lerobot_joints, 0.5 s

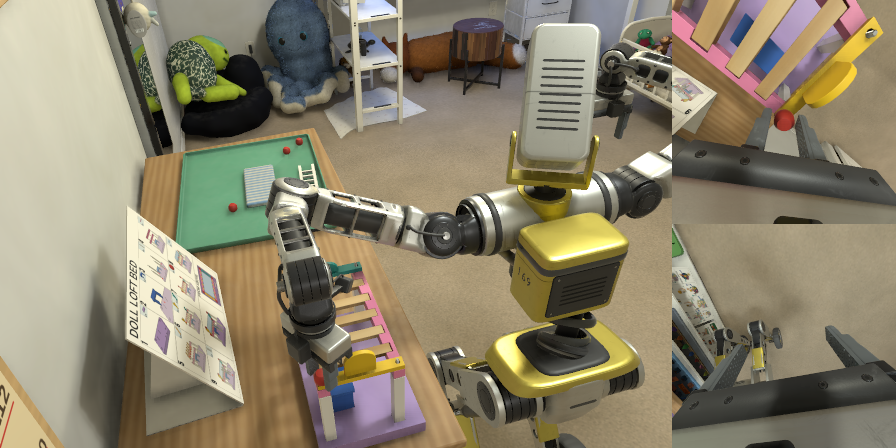R joints -4 115 28 116 -58 98 -145, 320 -338 221, 0 0 -100, 0 -100 0, 110. L joints 145 65 23 100 67 100 119, -179 514 205, 0 0 -100, -87 -49 0, 34. Torso joints 234. Base. Camera -725 569 913, 79 -15 -60, -24 -97 -8
{"right_j1.pos": -4.5, "right_j2.pos": 115.1, "right_j3.pos": 27.7, "right_j4.pos": 115.7, "right_j5.pos": -57.5, "right_j6.pos": 97.6, "right_j7.pos": -144.8, "right_grip.pos": 100, "left_j1.pos": 145.0, "left_j2.pos": 64.8, "left_j3.pos": 23.0, "left_j4.pos": 100.3, "left_j5.pos": 66.9, "left_j6.pos": 100.0, "left_j7.pos": 119.5, "left_grip.pos": 31, "t1.pos": 234.2, "forward.pos": 0.0, "left.pos": 0.0, "turn_left.pos": 0.0}

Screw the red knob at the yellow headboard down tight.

{"right_j1.pos": -4.5, "right_j2.pos": 115.0, "right_j3.pos": 27.7, "right_j4.pos": 115.7, "right_j5.pos": -57.6, "right_j6.pos": 97.6, "right_j7.pos": -144.8, "right_grip.pos": 100, "left_j1.pos": 150.3, "left_j2.pos": 59.1, "left_j3.pos": 23.8, "left_j4.pos": 100.3, "left_j5.pos": 62.1, "left_j6.pos": 94.1, "left_j7.pos": 77.5, "left_grip.pos": 0, "t1.pos": 234.2, "forward.pos": 0.1, "left.pos": 0.0, "turn_left.pos": 0.0}
